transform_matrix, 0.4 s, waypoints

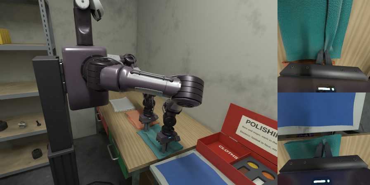R 416 -210 840, -4 0 -100, -100 0 4, 8. L 420 13 840, -3 0 -100, -100 0 3, 5. Base. Camera -36 -736 1441, 43 84 -34, 89 -45 3
right matrix: -0.003 -0.999 -0.035 0.416 -1.000 0.002 0.001 -0.210 -0.001 0.035 -0.999 0.840; gripper: 0.008
left matrix: 0.001 -0.999 -0.035 0.420 -1.000 -0.001 0.004 0.013 -0.004 0.035 -0.999 0.840; gripper: 0.005
base: 0.000 0.000 0.000

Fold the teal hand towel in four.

right matrix: -0.001 -0.999 -0.036 0.410 -1.000 0.001 0.000 -0.209 0.000 0.036 -0.999 0.838; gripper: 0.023
left matrix: -0.001 -0.999 -0.035 0.414 -1.000 0.001 0.005 0.013 -0.005 0.035 -0.999 0.838; gripper: 0.022
